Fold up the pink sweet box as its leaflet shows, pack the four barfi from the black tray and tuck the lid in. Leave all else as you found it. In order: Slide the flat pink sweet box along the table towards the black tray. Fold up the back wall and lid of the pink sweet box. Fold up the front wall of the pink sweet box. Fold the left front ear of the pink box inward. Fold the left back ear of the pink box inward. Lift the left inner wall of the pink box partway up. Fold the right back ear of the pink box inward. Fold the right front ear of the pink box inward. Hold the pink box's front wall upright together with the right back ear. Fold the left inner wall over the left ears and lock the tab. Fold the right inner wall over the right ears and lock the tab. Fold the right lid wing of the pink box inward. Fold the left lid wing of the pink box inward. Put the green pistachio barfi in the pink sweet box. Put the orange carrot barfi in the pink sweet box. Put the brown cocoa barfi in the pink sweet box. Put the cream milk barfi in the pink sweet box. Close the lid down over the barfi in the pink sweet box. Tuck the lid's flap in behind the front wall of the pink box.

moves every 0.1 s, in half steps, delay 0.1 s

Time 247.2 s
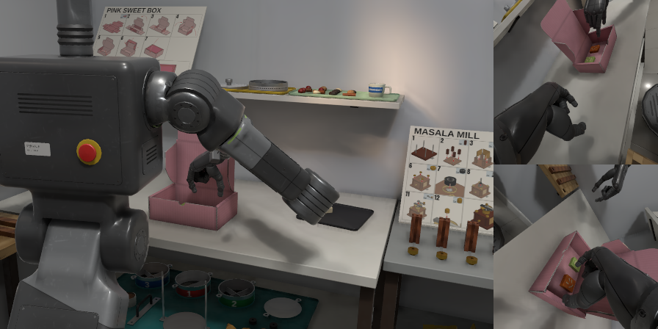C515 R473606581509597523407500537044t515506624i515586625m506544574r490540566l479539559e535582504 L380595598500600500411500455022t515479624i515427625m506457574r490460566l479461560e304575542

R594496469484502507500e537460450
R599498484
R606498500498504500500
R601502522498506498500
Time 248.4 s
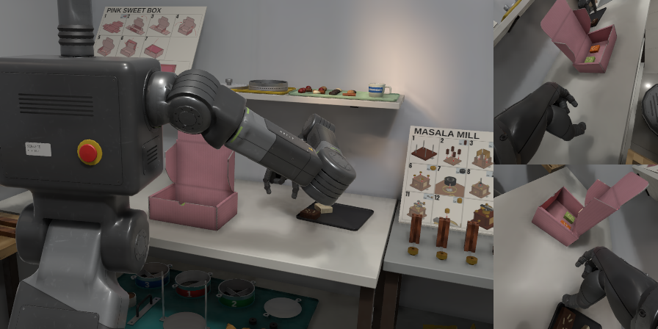C515 R527611594505600509412500548044t515506624i515586625m506544574r490540566l479539559e541572506 L380595599500600500411500455022t515479624i515427625m506457574r490460566l479461560e304575542

R599544524500510498500
R577538514
R542520506500504498500
hold
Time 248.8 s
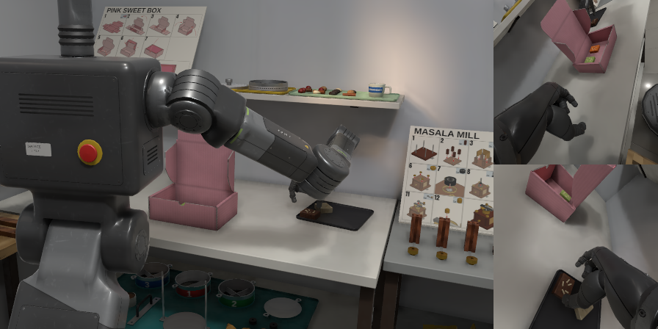C515 R546619599505600508415500553044t515506624i515586625m506544574r490540566l479539559e539571514 L380595599500600500411500455022t515479624i515427625m506457574r490460566l479461560e304576542

R498496498
hold
hold
hold
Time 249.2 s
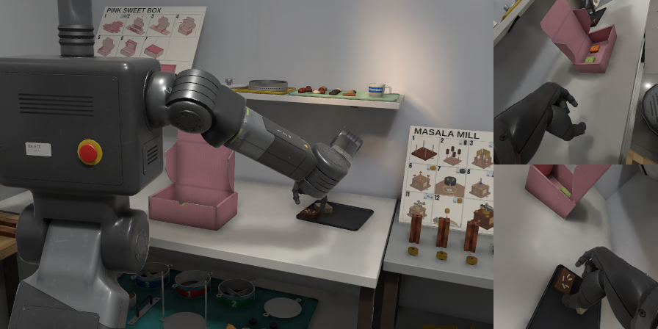C515 R547620599506599508415501553044t515506624i515586625m506544574r490540566l479539559e539571514 L380595599500600500411500455022t515479624i515427625m506457574r490460566l479461560e304576542

R500510498
R498524498
R498532496
R498530498502498500500
